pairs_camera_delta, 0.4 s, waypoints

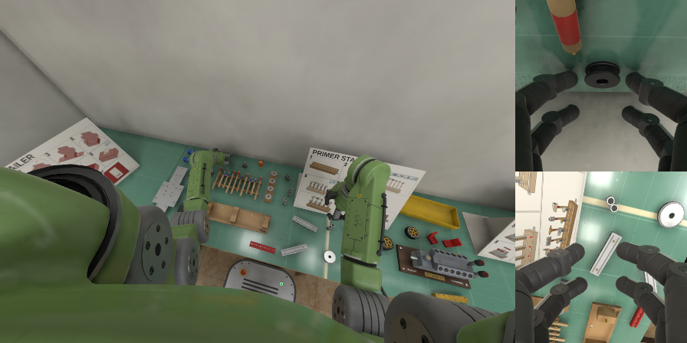R 278 136 684, 0 52 86, 0 86 -52, 28, tips 18 -22 147, 18 22 147, -18 22 147, -18 -22 147. L -189 -81 1009, 16 -15 98, -97 -22 13, 42, tips 18 29 146, 18 -29 146, -18 -29 147, -18 29 146. Base. Camera 845, 0 -52 -85

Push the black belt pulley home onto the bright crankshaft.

R: position x=+0 y=-1 z=+1 rotation rx=-0.1 ry=+0.0 rz=+0.0 grip=-1 thumb thumb_x=+0 thumb_y=+0 thumb_z=+0 index index_x=+0 index_y=+0 index_z=+0 middle middle_x=+0 middle_y=-1 middle_z=+0 ring ring_x=+0 ring_y=+1 ring_z=+0 | L: position x=+0 y=+2 z=+2 rotation rx=-0.2 ry=-0.1 rz=+0.1 grip=-9 thumb thumb_x=+0 thumb_y=-5 thumb_z=+0 index index_x=+0 index_y=+4 index_z=+1 middle middle_x=+0 middle_y=+5 middle_z=+0 ring ring_x=+0 ring_y=-5 ring_z=+0 | base forward=+0 left=+0 turn_left=+0.0
